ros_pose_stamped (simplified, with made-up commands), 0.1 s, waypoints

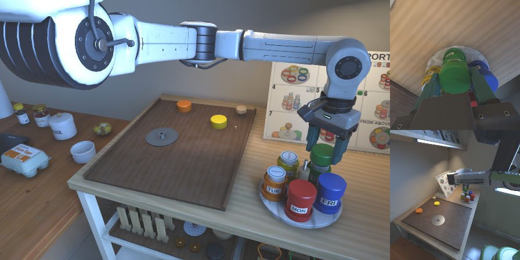R 650 -386 114, 0 0 -100, -57 -82 0, 56. Base. Camera 51 -287 531, 79 31 -54, 33 -94 -5
pose: {position: {x: 0.6502, y: -0.3861, z: 0.1138}, orientation: {x: -0.955, y: 0.297, z: -0.002, w: 0.001}}
gripper: {position: 0.0561}
base: {forward: 0.0000, left: 0.0000, turn_left: 0.000}

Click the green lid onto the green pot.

pose: {position: {x: 0.6502, y: -0.3861, z: 0.0978}, orientation: {x: -0.955, y: 0.296, z: -0.001, w: 0.002}}
gripper: {position: 0.0529}
base: {forward: -0.0004, left: 0.0000, turn_left: 0.000}
